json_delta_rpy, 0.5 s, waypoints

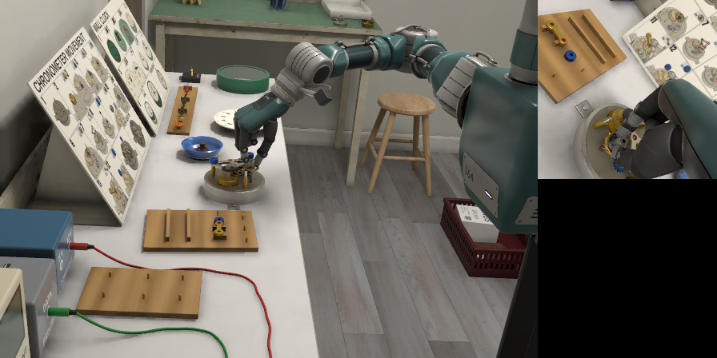R 433 -305 80, 7 -5 -100, 95 30 5, 2, tips 14 33 124, 18 56 126, 6 45 63, -10 43 56, -22 42 50. Camera 600 920 623, -15 -89 -43, -99 13 8

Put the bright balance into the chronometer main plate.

{"arm": {"position": {"x": -0.4, "y": 0.2, "z": -23.5}, "grip": 0.00, "thumb": {"thumb_x": 2.4, "thumb_y": 15.1, "thumb_z": -4.7}, "index": {"index_x": 0.5, "index_y": -14.2, "index_z": -6.1}, "middle": {"middle_x": 0.0, "middle_y": 0.1, "middle_z": 0.6}, "ring": {"ring_x": -0.1, "ring_y": 0.2, "ring_z": -0.1}, "little": {"little_x": 0.5, "little_y": -0.5, "little_z": 0.2}}}
